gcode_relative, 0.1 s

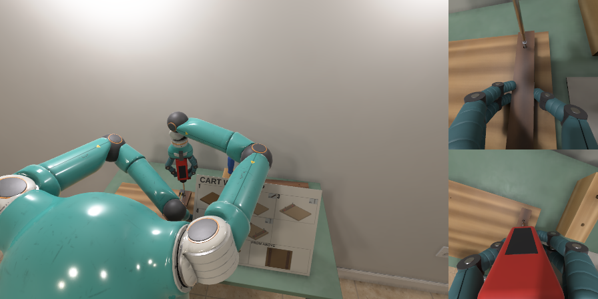R 471 -7 184, 4 1 -100, 41 -91 1, 35, tips 0 -26 145, 12 26 146, -12 26 146. L 386 -14 39, 57 22 -80, 9 -98 -20, 28, tips 0 23 145, 12 -20 146, -12 -24 147. Base. Camera -265 -321 886, 79 16 -60, 23 -97 3

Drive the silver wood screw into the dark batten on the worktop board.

T1 G91 G1 X-0.2 Y0.0 Z-0.9 A0.0 B0.0 C0.0 S20.3
T2 G91 G1 X0.0 Y0.0 Z0.0 A0.0 B0.0 C0.0 S13.0
